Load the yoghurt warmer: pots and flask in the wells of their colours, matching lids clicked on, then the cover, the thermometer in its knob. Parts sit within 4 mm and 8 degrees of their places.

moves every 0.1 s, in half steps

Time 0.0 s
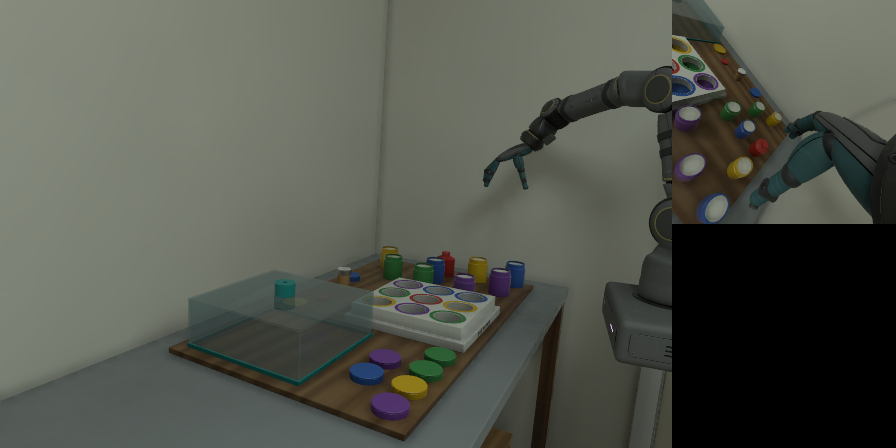C510 R615531590500600500408500540081t513490603i518589604m503590605e666474508

hold
R497500500
R493502498499498498500
R486508493499496496500
R477514488498492494500
R466520482498488491500e496504511
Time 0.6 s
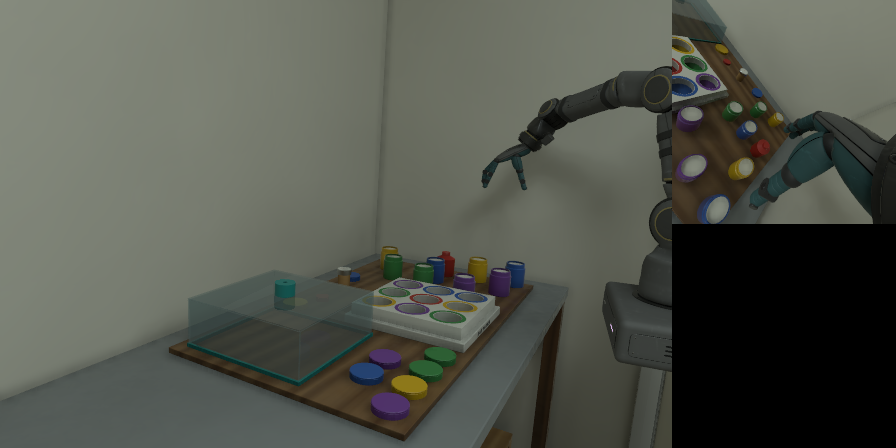C510 R614532589502600500408502538081t513490603i518589604m503590605e665474509

R455524476499482490500e496506517
R445524471498478489500e499506520
R439526466498476489500e497508524
R435526462496474490500e499508530
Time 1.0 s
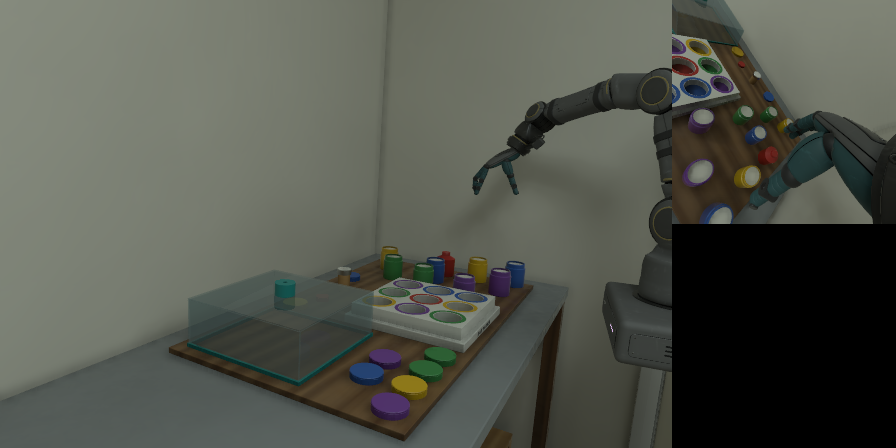C510 R607536585507600499404507529081t513490603i518589604m503590605e664475512

R436530463496476493500e505512536
R444534469495478497500e514516546
R455532479491482505500e525522556
R463522488489486512500e538526562
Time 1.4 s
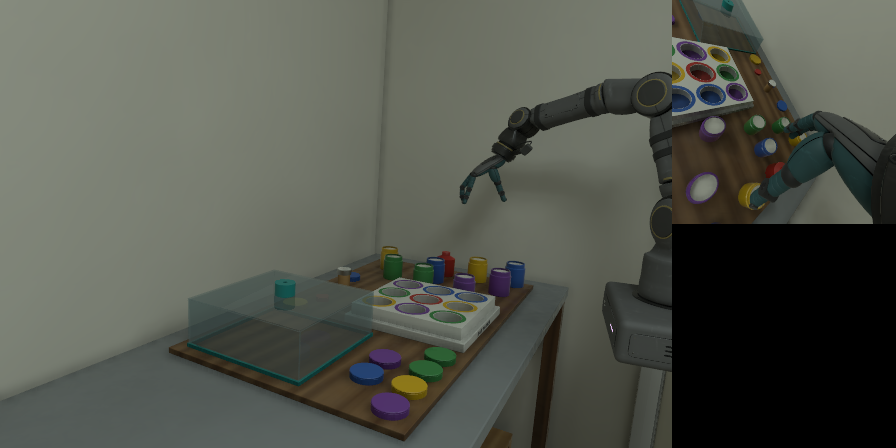C510 R598541580511599498402511517081t513490603i518589604m503590605e666477518

R472510492489488518500e552528563
R489502494488492516500e565534563
R513502494487496506500e577540563
R537502497487502498500e588550561
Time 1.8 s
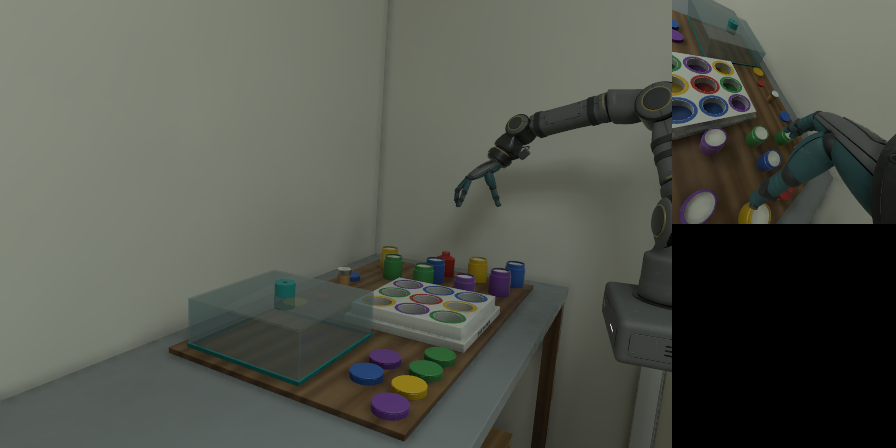C510 R595543578504600491401505511081t513490603i518589604m503590605e674482528

R553494506492510494500e596556555
R567480522500518494500e599558544
R573462535506524498500e597558529
R575448546514528501500e592554518
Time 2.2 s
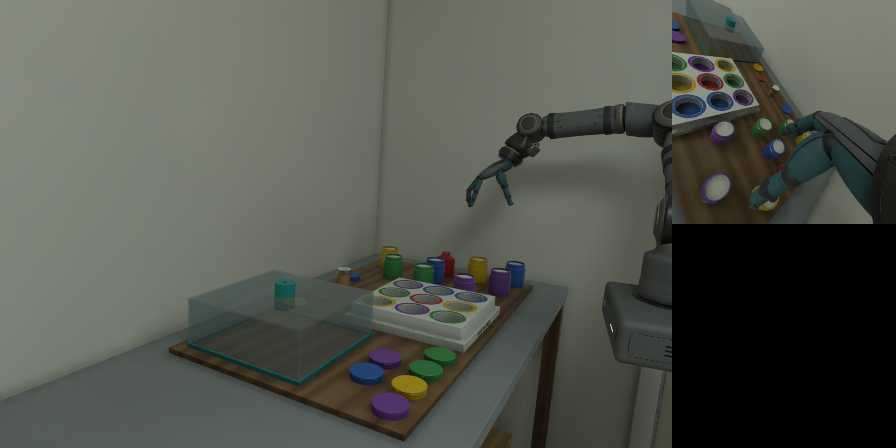C510 R604541580506599488402508518081t513490603i518589604m503590605e689490535

R573440550517530504500e583550510
R567440550518530505500e571542502
R559446544517528507500e557534498
R546458534514522507500e541526496
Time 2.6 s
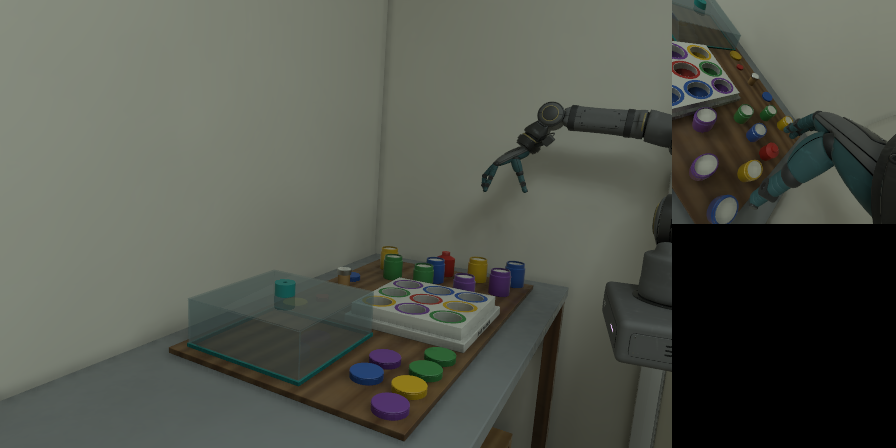C510 R615532588502600496406503534081t513490603i518589604m503590605e701497536

R531472523e527518495
R516484512504508502500e514510498
Re506504498
hold
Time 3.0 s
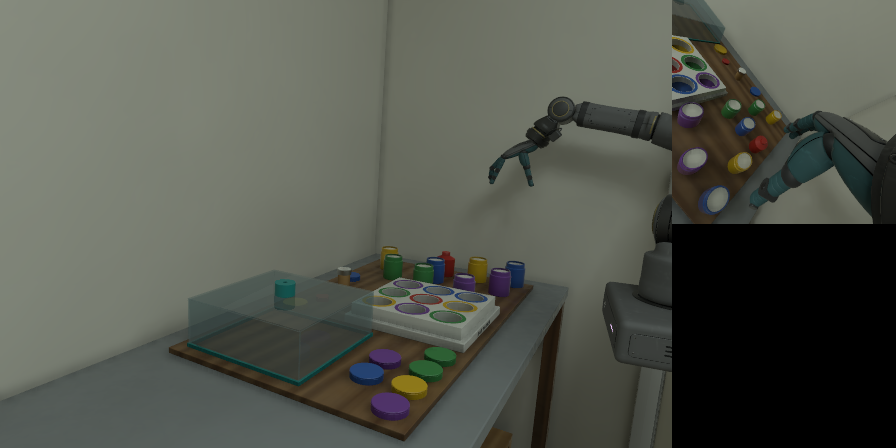C510 R619529591500600500408500540081t513490603i518589604m503590605e704500536

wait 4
R497500500
hold
hold
R500518500t500504501i500497501m500496500
R504540502t500509501i500491501m500491500
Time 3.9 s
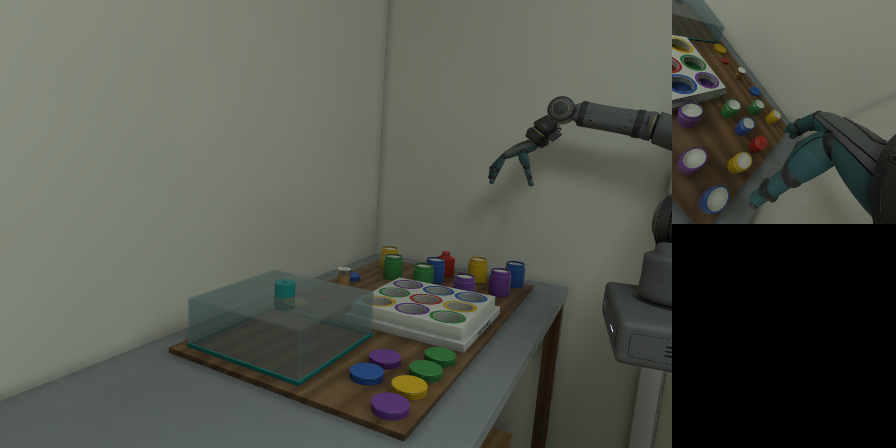C510 R619529591500600500408500540081t513490604i518589604m503589605e704500536

R511574504t500506501i500496501m500498500
R518602505t501526502i499483502m500490500
R524622506t500503500i500498500m500496500
R525632505t500513501i500492501m500495500e535542504
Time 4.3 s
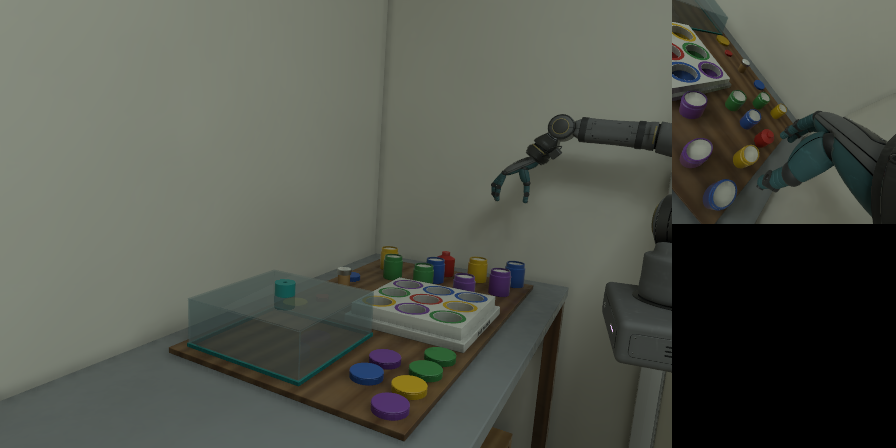C510 R622542591500600500408500540057t513508606i517575607m503579605e708503536

R525634505t502529494i500481498m500489499
R525634505t500496499i500503499m500499500
R524634506t500485499m500502500
R522630504t499477500
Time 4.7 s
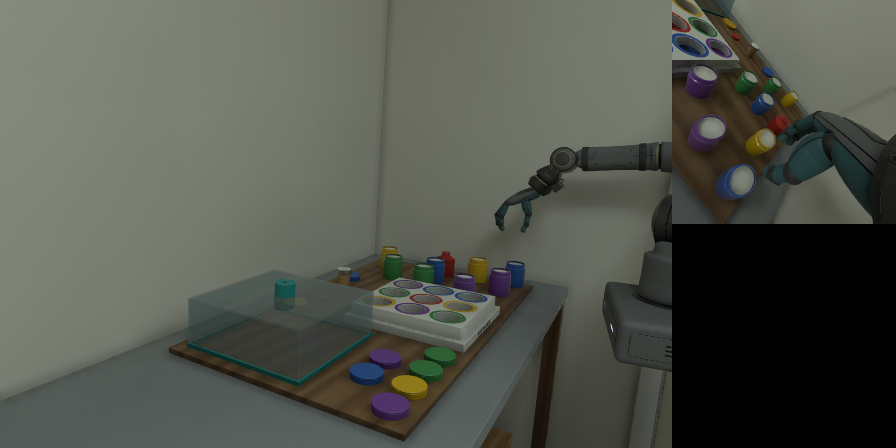C510 R626563592500600500408500540052t513511605i517574606m503576605e712509536

R518612503m500503500e512538511
R514588501
R508554501
hold
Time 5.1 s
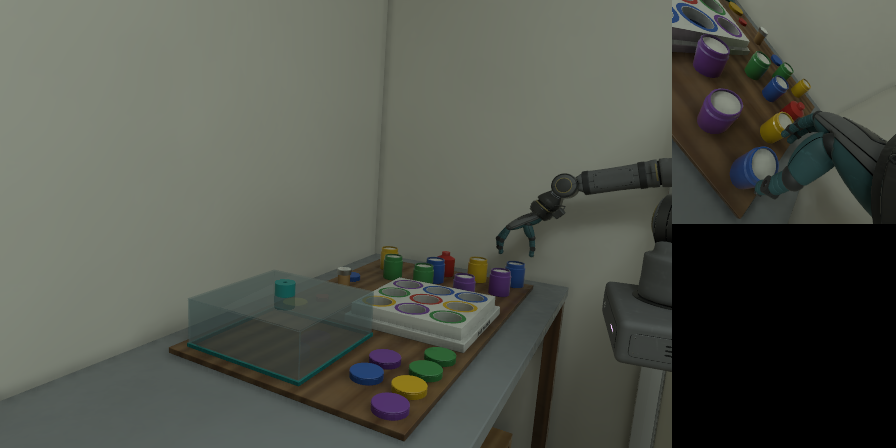C510 R628578593500600500408500540067t513500605i517579606m503579605e714515538

hold
R500504500
hold
hold
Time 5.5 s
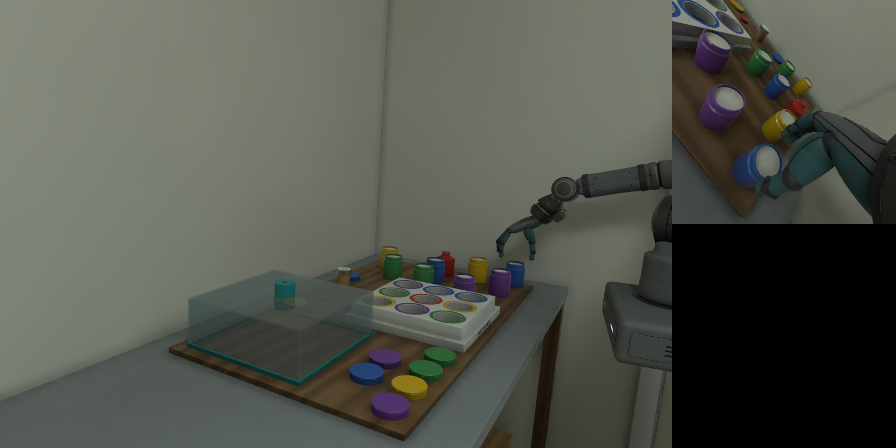C510 R629580593500600500408500540067t513500605i517579606m503579605e714515538

R498510501
R501522502
R501542502501500502500
R501556502t500503500i500498500m500497500
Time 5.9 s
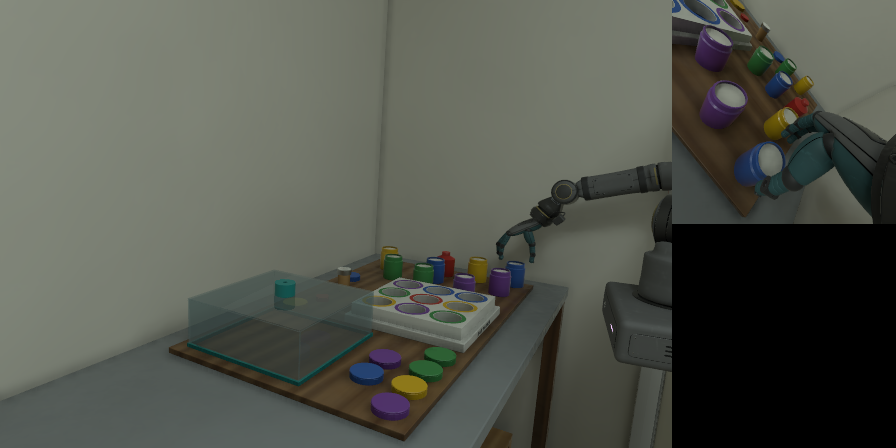C510 R629582593500600500408500540067t513500605i517579606m503579605e714516538

R500550500t500505500i500496500m500495500
R498534501m500495500
R498518501t500505500i500496500m500495500
Rt500505500i500496500m500495500
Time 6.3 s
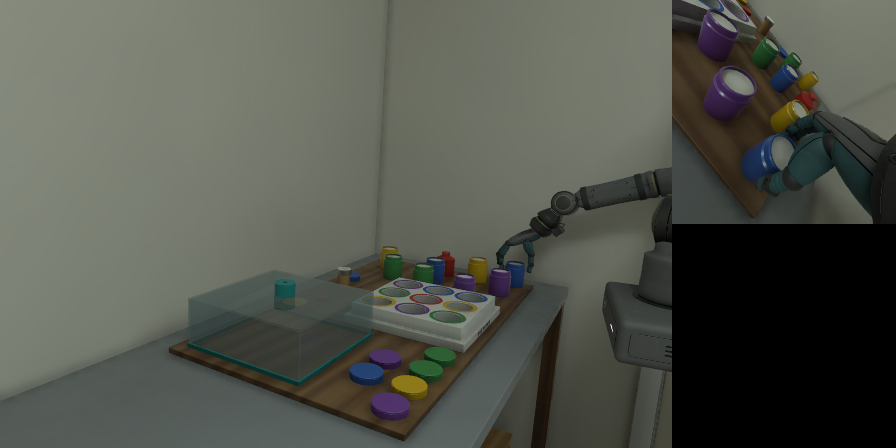C510 R629589593500600500408499540058t513504605i517575606m503574605e713518540

Ri500496500m500495500
R497500500t500504500i500496500m500495500
Rt500504500i500496500m500495500
Rt500499500i500496500m500501500
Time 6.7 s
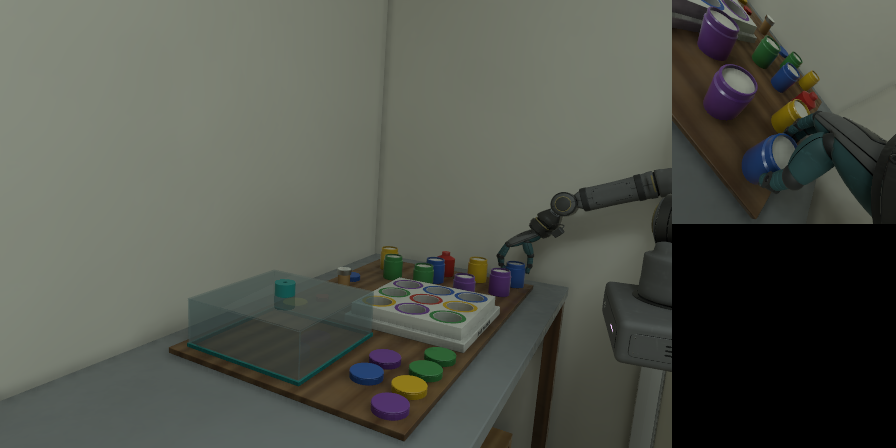C510 R629589593500600500408499540050t513508605i517570606m503569606e713518540

Rt499500500i501500500m500499500
Rt500508500i500496500m500497500
Rt501517498i500491499m500494499
R500496500t502523496i499487498m500492498
R499478498
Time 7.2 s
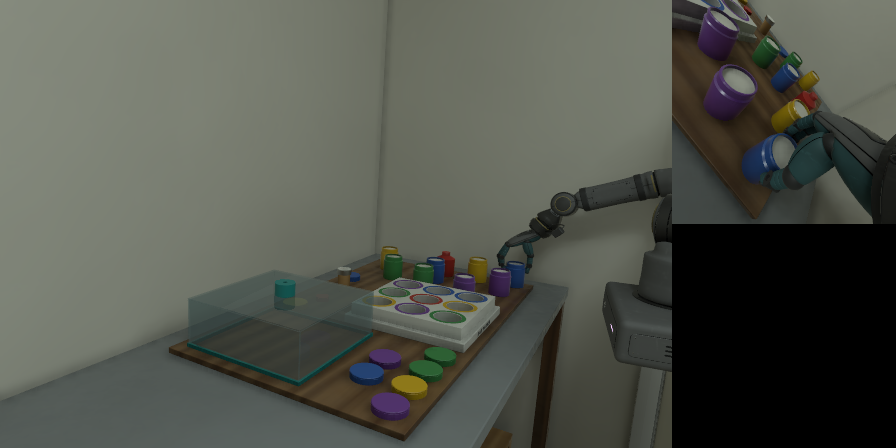C510 R629589593500600500408500540047t513510605i518569605m503569605e713518540

R497454497t501522496i499486498m500491498e505488490
R487418485i500486498e504472483
R474394467500498500500
R455392439
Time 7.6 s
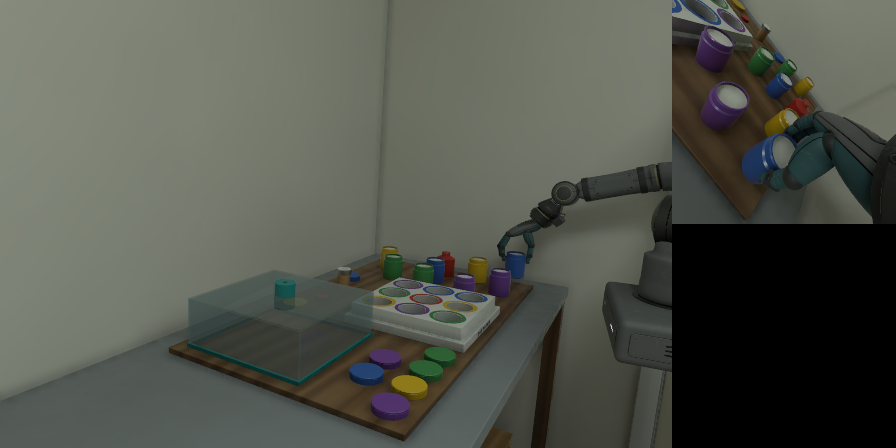C510 R628580591500600501408499540047t513510604i518569605m503568605e714514538

R435406413499496498500
R421434394499494498500e470432481
R413460382e460436487
R409484375498494501500e448436489
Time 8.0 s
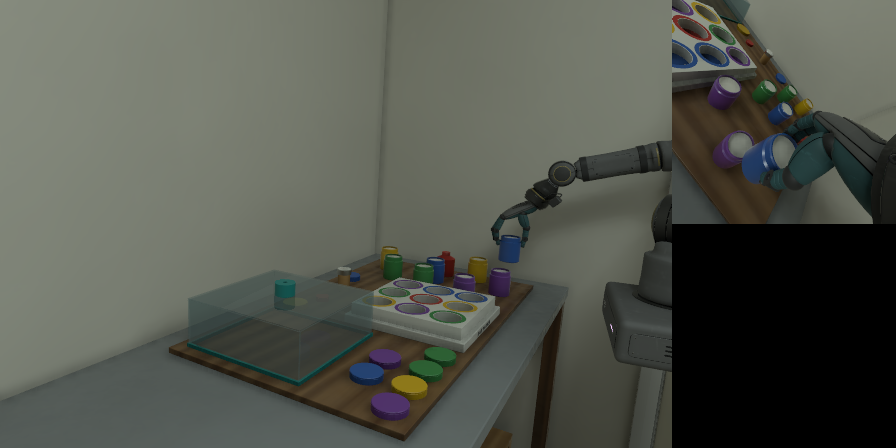C510 R617567577500600501407500538047t513510604i518569605m503568605e710504534

R408498373498494501500e435432490
R408506373498494501500e420428487
R406510375500494500500e406426484
R406512375500494500500e394426476
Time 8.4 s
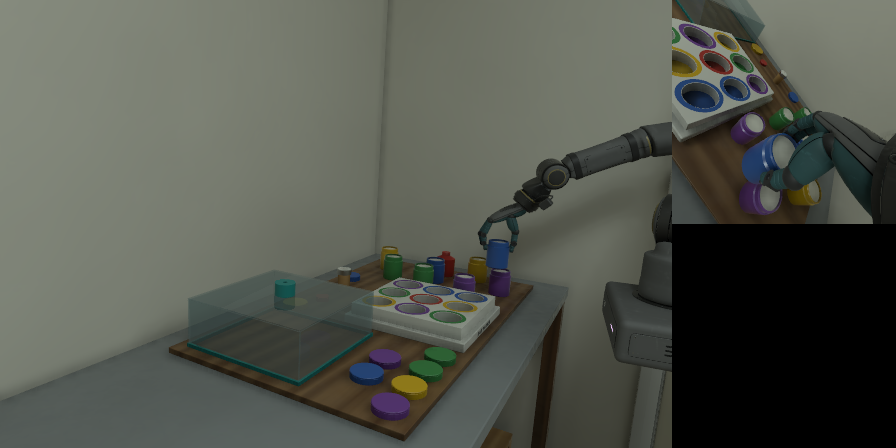C510 R603567558500600500406500535046t513510604i518569605m503568605e699493533

R408514373500494500500
R408516373498494501500
R412520378498494501500
R426524400498494501500
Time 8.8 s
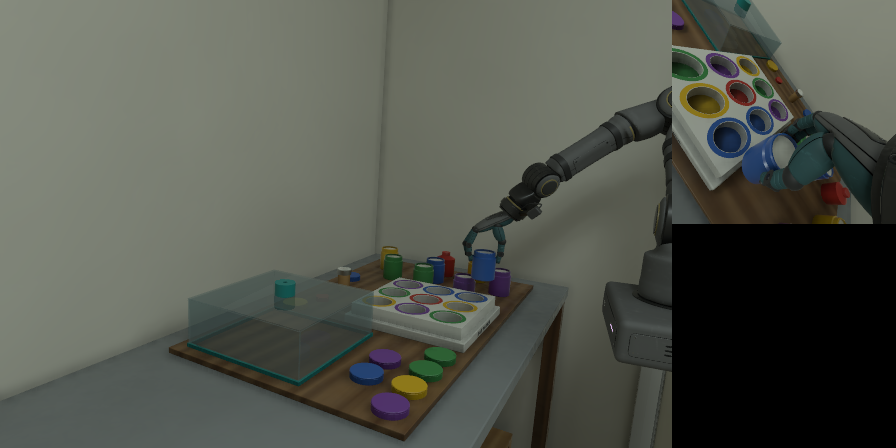C510 R588570539500600500405500532046t513510604i518569605m503568605e680482526

R443526425
R465522454
R482516476
R492510491
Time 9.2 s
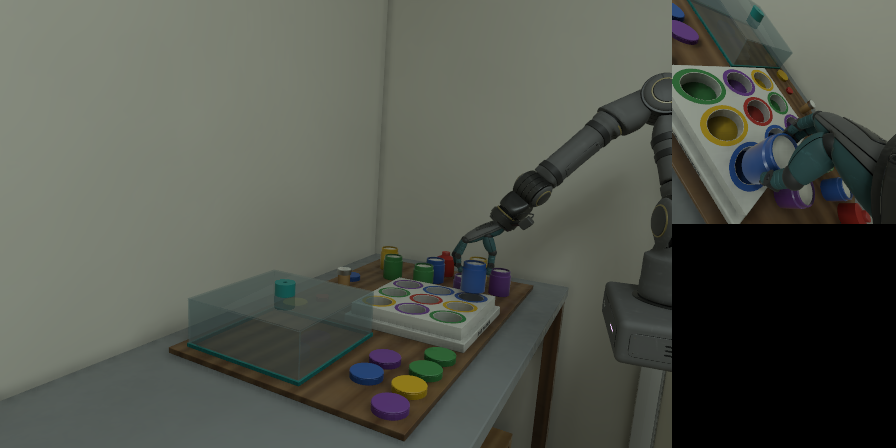C510 R581574529500600500405500530046t513510604i518569605m503568605e668478520

R499506498
hold
R500502500
hold
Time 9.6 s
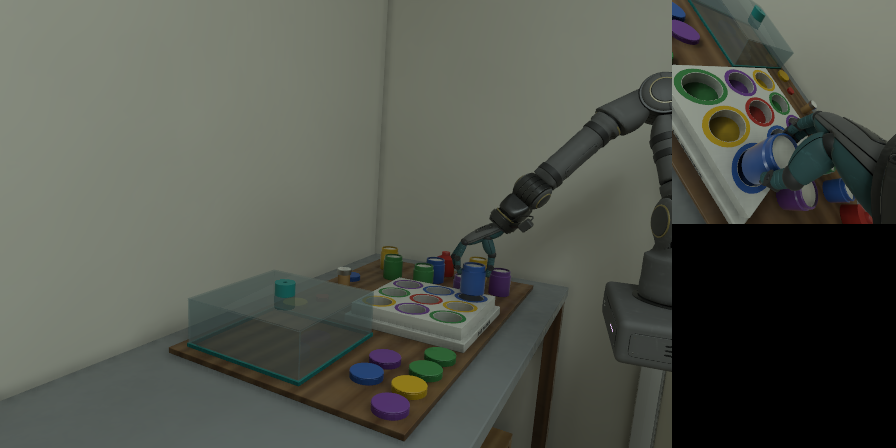C510 R581575529500600500405500530046t513510604i518569605m503568605e666478519

hold
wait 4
R501498502
hold
hold
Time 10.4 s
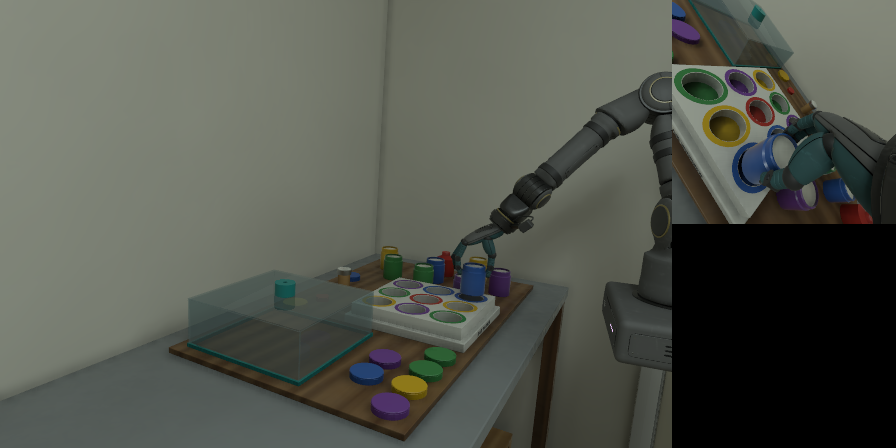C510 R581575529500600500405500530046t513510604i518569605m503568605e666478519

hold
R500508503
R500516506
R498528504
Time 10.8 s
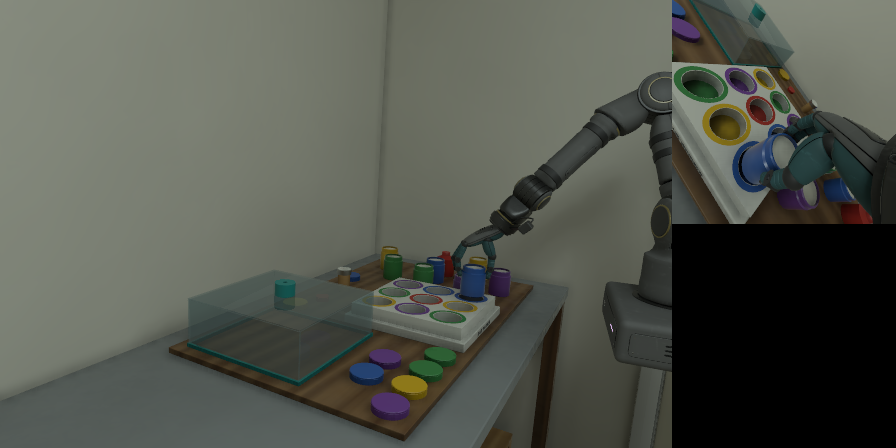C510 R581576529500600500405500530046t513510604i518569605m503568605e666478519

R498534504
R498538501
R500536500
R500528500
